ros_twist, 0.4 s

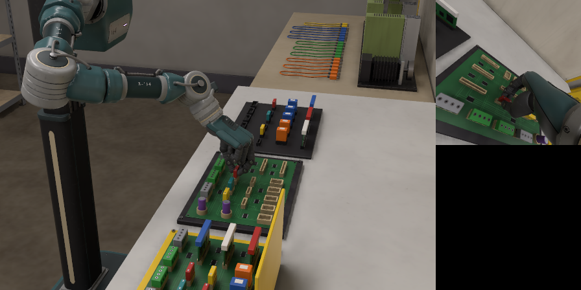R 521 -267 51, 3 -4 -100, 100 -4 3, 3, tips 16 36 124, 25 53 126, 8 54 125, -10 43 56, -22 42 50. Base. Camera 792 -1431 697, -24 87 -44, 96 26 0

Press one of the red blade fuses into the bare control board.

twist: {linear: {x: -0.001, y: 0.000, z: -0.029}, angular: {x: 0.00, y: 0.00, z: 0.00}}
gripper: {position: 0.000}
thumb: {thumb_x: -0.004, thumb_y: -0.001, thumb_z: 0.001}
index: {index_x: -0.002, index_y: -0.003, index_z: -0.002}
middle: {middle_x: -0.001, middle_y: 0.003, middle_z: 0.001}
ring: {ring_x: 0.000, ring_y: 0.000, ring_z: 0.000}
little: {little_x: 0.000, little_y: 0.000, little_z: 0.000}
cmd_vel: {linear: {x: 0.000, y: 0.000}, angular: {z: 0.000}}
